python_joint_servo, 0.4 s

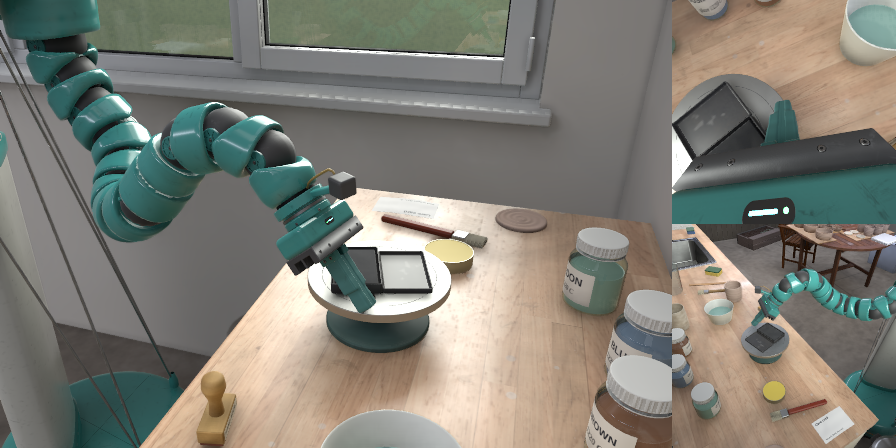R joints 43 16 28 23 49 -33 5, 443 -786 96, 39 -52 -76, -77 -64 5, 0. Torso joints 646. Camera 199 -1341 501, 31 84 -44, 94 -35 0
arm.servo_j([0.748, 0.280, 0.486, 0.404, 0.857, -0.582, 0.084])
arm.gripper.move(0.000)
torso.move(0.646)

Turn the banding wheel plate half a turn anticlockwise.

arm.servo_j([0.747, 0.285, 0.486, 0.404, 0.857, -0.587, 0.085])
